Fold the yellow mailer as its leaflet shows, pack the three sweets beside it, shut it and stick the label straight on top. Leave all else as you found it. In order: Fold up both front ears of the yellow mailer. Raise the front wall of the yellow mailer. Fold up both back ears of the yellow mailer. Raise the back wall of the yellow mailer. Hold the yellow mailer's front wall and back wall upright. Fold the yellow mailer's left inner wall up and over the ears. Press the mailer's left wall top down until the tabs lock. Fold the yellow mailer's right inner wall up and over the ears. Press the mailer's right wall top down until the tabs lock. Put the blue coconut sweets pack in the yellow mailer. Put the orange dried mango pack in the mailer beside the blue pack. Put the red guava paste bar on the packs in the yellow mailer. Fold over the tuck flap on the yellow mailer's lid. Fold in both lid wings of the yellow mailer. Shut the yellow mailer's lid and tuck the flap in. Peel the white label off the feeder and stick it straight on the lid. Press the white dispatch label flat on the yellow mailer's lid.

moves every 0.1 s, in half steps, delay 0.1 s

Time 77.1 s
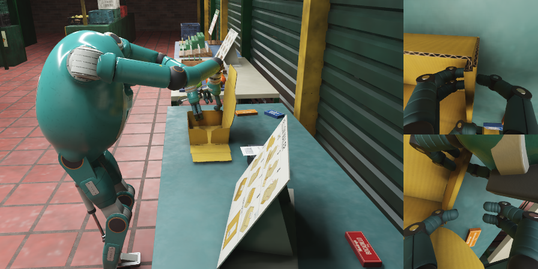C522 R511632676494594534450468581040t500471629i512528630m488527630e473577595 L496646667527596488497513599007t500516629i512492630m488492631e443587738

Lt500483489i500513491m500513491
Rt500489506 L504502501501500502500
L504502501509500501500t500483490i500514492m500515492
L504504501517500501500
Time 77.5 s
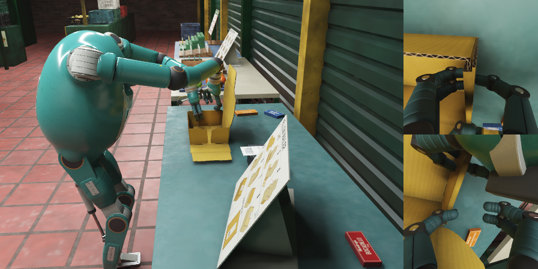C522 R511632677494594534450468580040t500471629i512528630m488527630e473577595 L496646667526596491497510599004t500514628i512492630m488492630e444587737

L504508501521500502500
L504510501522500504500
L503512501524500503500
L503514503524500503500
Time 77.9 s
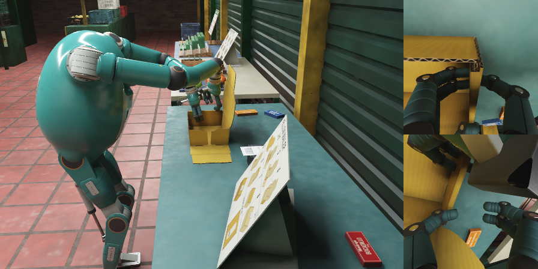C522 R511632676494594534450468581040t500470630i512528630m488527630e473577594 L496646667526596507496494600004t500514629i512492630m488493630e450587731

Rt500490506 L503514503515502502500
L504514505
hold
hold
Rt500491506 L505504503500500500500
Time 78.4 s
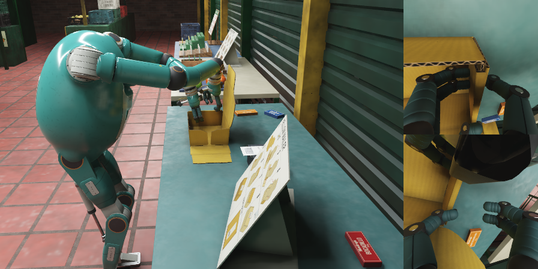C522 R511632676494594534450468581040t500470629i512528630m488527630e473577594 L496646667526596512497489599005t500514630i512492630m488493630e452587729

hold
hold
Lt500482487
L504502501500500500500
hold
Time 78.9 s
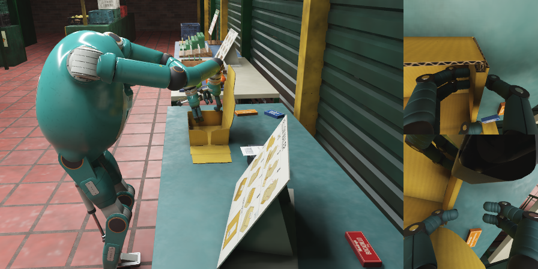C522 R511632676494594534450468581040t500471629i512528630m488527630e473577594 L496646667526596511496489599005t500514630i512492630m488493631e451587729

Rt500491506
hold
L504502501500500500500
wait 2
Rt500492506
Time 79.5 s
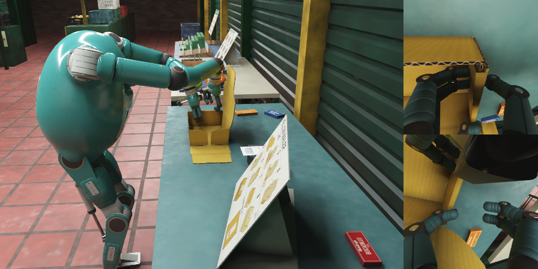C522 R511632676494594534451468581040t500471629i512528630m488527630e473577594 L496646667527596510496490599005t500514630i512492630m488493631e451587729

R498534501 Lt500485489i500512493m500512492
R499516503 Lt500493496i500506497m500505497
R499490503 Lt500501500i500499500m500499500
R500474487506504506500 Lt500502500i500498500m500498500
R501464464506508505500t500496502 Lt500503500i500497500m500497500
R499468429503514503500t500504496 Lt500504500i500496500m500496500
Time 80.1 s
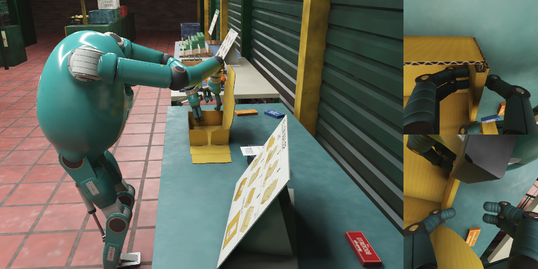C522 R511628674493593536453466581047t500464635i512528630m488527630e475577588 L497646667527596511496490599009t500516630i512490630m488491631e451587729

R499478402501520502500t500507495 Lt500507501i500491500m500490500
R500490385501524502500t500506495 Lt500504499
R499494381499524503500e502514378 L498506501t500500499i500495500m500494500
R497500382495522504500t500502499e495506389 L497510505497500503500
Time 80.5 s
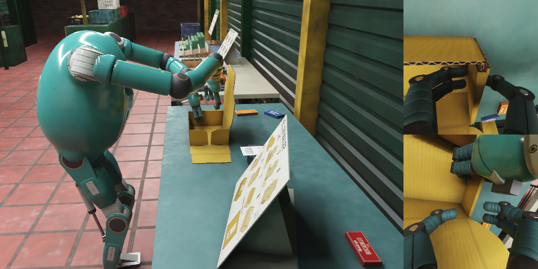C522 R511623653499593537466465587041t500470630i512528630m488527630e478581563 L497646667527596511496490599023t500522630i512483630m488483631e451586729

R495504382493520504500 L497512509492500502500
R492510381490516503500 L497510511488498502500
R490514382488514502500 L498504507485498500500
R489518384487514504500 L498502507485498500500
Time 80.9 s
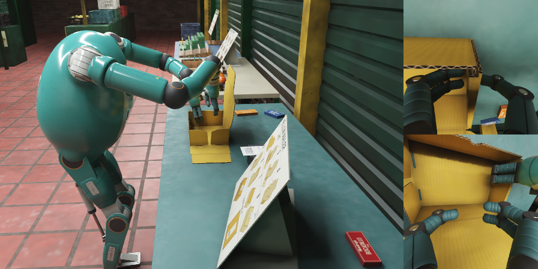C522 R510623631502594533478468592039t500471630i512528630m488527630e475581546 L497647668526596506496495600022t500520629i512482630m488482631e449587732

R489518384487512504500 L498500507485498500500t500497500i500502500m500503500
R491522383486510502500 L499500504489498499500t500494500i500505500m500505500
R492528387486510502500 L501502502496500499500m500505500
R494540393489510504500 Lt500496500i500505500m500506499
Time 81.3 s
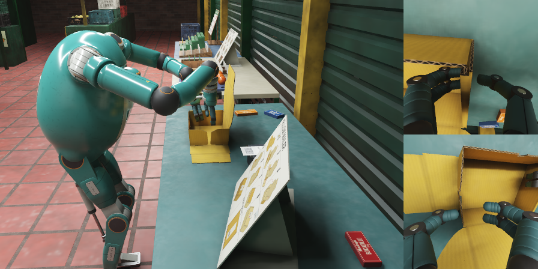C522 R508627602504597522488478597039t500471630i512528630m488527630e466580524 L496647669526596497494505600015t500516629i512484631m488484631e445587737

R498552398489506504500 Lt500497500i500505500m500506499
R502566405491504505500 L498502501t500497500i500505500m500505500
R506576410493502504500 Lt500502500i500505500m500499500
R506578425495500504500 Lt500499499i500501499m500502499
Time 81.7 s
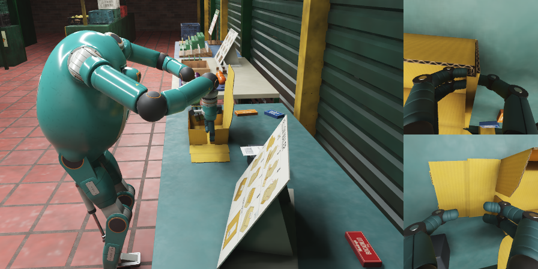C522 R507639580502599515493485599039t500471630i512528630m488527630e457582513 L496647669526596497495505600007t500513630i512489631m488489631e445587737

R504574444e478514482 Lt500492495i500506496m500507496
R503558468 Lt500485490i500510493m500512493
R500540487 Lt500484489i500512492m500513492
R499526498 Lt500484489i500513492m500514492
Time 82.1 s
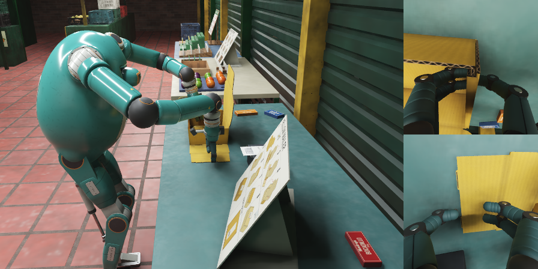C522 R508652570501599514493486599039t500471630i512528630m488527630e454585511 L496647670526596497495505600005t500512628i512491630m488490630e445587737

R500518500
Li500514492
R499510503t500499501
R499508503503500501500t500498502
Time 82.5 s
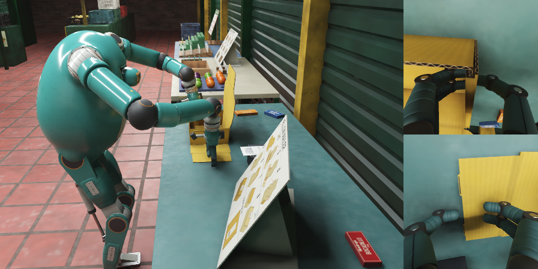C522 R508654570501599513493487599038t500472628i512528630m488527630e454586511 L496647670526596497495505600004t500512628i512491630m488490630e445587737

R499508503
Rt500498503
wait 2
Rt500497503
Rt500497504 L499498498
hold
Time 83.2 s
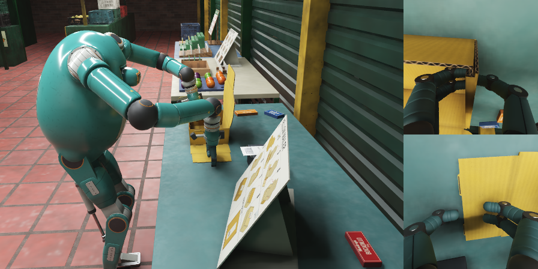C522 R508655570501599513493487599039t500472628i512528630m488527630e454586511 L496647669526596497495505600004t500512629i512491630m488491630e445587737

hold
Rt500497504
hold
R499510503t500496504
R499508509t500496504
R498506513504500501500
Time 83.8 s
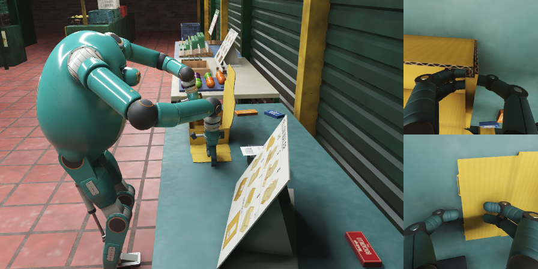C522 R508654570501599513493487599040t500471630i512528630m488527630e454586511 L496647669526596497495505600004t500512629i512491630m488491630e445587737

R497506518507502502500
R498506520
R498506520507500502500
R497506518t500500502
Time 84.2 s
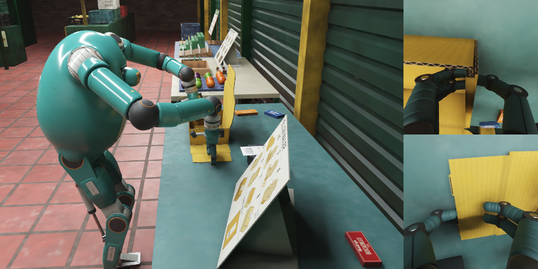C522 R508653573501599516494485599043t500468631i512528630m488527630e454586512 L496647669526597497495505600004t500512629i512491630m488491630e445587737

R496506514507500502500t500502501
R497504511507500502500
R497502509507500502500t500505500
R497498509506500500500t500506499
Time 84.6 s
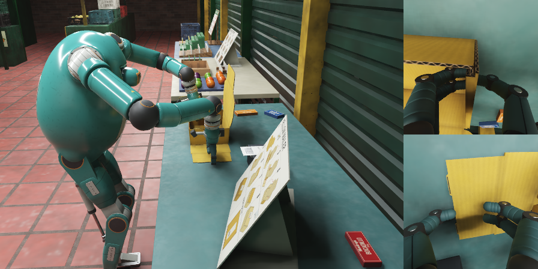C522 R508653574501598517494483598044t500466632i512528630m488527630e454586512 L496647670526597497494504600004t500512629i512491630m488491630e445587737

R497496509506500500500t500507499
R498494507t500508498
hold
Rt500509497
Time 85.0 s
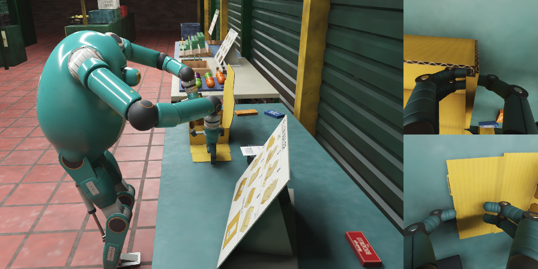C522 R508652574501598520495480598043t500467632i512528630m488527630e454586511 L496647670526597497494504600004t500512629i512491630m488491630e445587737

Rt500509496
Rt500510496
R497498511
R498500513t500509496
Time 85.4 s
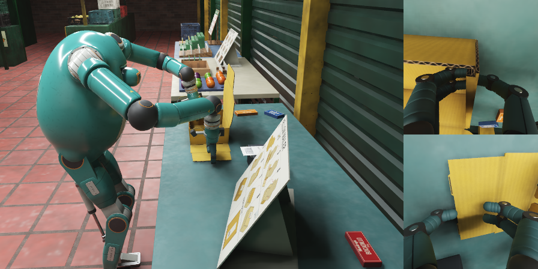C522 R508652574501598520495480598041t500469631i512528630m488527630e454586511 L496647670526597498494504600004t500513629i512492630m488491630e445587737

R497496518
R497484518504498501500t500510495
R498468520
R497458524
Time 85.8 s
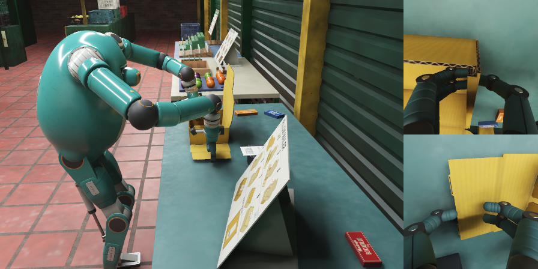C522 R508649575501598520494480598041t500470630i512528630m488527630e454585511 L496647671526597498494504600004t500513629i512492630m488492630e445587737

R496454533500500500500t500510496
R496458541498500501500
R496466547498498501500
R495476545498498501500t500507499
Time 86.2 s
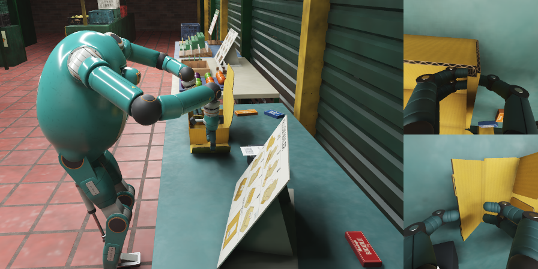C522 R508639580501598518494482598035t500475625i512528630m488527630e458582514 L496647671526597498494504600004t500513629i512492630m488492630e445587737

R495486539t500504501
R496494526t500501503
R496500508503500501500t500498504
R499508475509500501500t500496505
